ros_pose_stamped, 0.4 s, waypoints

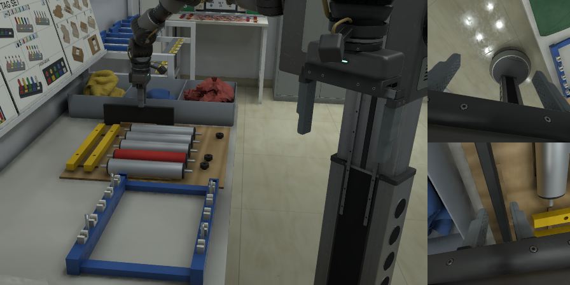R 96 -843 108, 0 1 -100, 73 68 0, 34. L 565 287 452, 0 0 -100, 0 -100 0, 110. Base. Camera 1098 597 691, -64 -66 -39, -73 68 3
right_pose: {position: {x: 0.0959, y: -0.8432, z: 0.1078}, orientation: {x: -0.401, y: -0.916, z: -0.003, w: 0.001}}
right_gripper: {position: 0.0342}
left_pose: {position: {x: 0.5649, y: 0.2865, z: 0.4521}, orientation: {x: -1.000, y: 0.000, z: 0.000, w: 0.000}}
left_gripper: {position: 0.1100}
base: {forward: 0.0000, left: 0.0000, turn_left: 0.000}

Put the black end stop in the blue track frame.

right_pose: {position: {x: 0.1065, y: -0.8551, z: 0.0760}, orientation: {x: -0.400, y: -0.916, z: 0.001, w: 0.002}}
left_pose: {position: {x: 0.5643, y: 0.2870, z: 0.4524}, orientation: {x: -1.000, y: 0.000, z: 0.000, w: 0.000}}
base: {forward: 0.0004, left: -0.0002, turn_left: 0.000}
